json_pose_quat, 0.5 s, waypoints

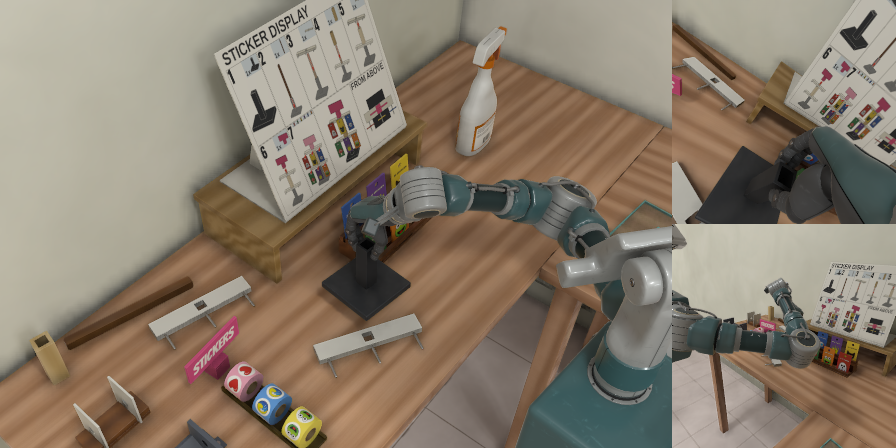R 566 -72 170, -2 5 -100, 100 -3 -2, 23, tips 14 27 124, 23 65 126, 6 65 125, -10 42 56, -22 41 51. Base. Camera -67 627 1209, 50 -49 -72, -70 -71 -1
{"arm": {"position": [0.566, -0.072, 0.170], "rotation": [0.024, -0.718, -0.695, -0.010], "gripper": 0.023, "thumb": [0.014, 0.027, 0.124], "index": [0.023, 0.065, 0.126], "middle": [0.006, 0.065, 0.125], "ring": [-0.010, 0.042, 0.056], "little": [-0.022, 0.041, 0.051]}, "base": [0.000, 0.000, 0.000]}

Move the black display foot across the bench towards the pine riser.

{"arm": {"position": [0.622, -0.026, 0.113], "rotation": [0.000, -0.737, -0.676, 0.000], "gripper": 0.008, "thumb": [0.019, 0.063, 0.109], "index": [0.021, 0.045, 0.119], "middle": [0.006, 0.050, 0.118], "little": [-0.021, 0.040, 0.052]}}
